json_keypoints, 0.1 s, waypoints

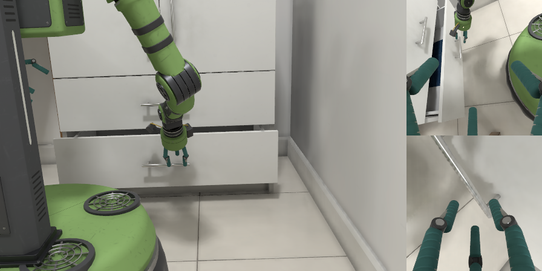R 490 -293 209, 53 0 -85, 85 0 53, 49. L 330 78 492, 15 -81 -57, -98 -19 1, 102. Camera -834 -407 668, 96 2 -27, 1 -100 -4
{"right": {"points": [426.8, -292.9, 311.1, 460.4, -292.6, 190.7, 519.4, -292.6, 227.2]}, "left": {"points": [312.3, 174.9, 560.2, 270.5, 66.5, 492.3, 390.3, 89.8, 490.9]}}

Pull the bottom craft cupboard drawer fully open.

{"right": {"points": [449.3, -292.3, 273.3, 483.6, -292.1, 153.2, 542.3, -291.9, 190.0]}, "left": {"points": [312.3, 174.9, 560.2, 270.4, 66.4, 492.4, 390.2, 89.7, 490.9]}}
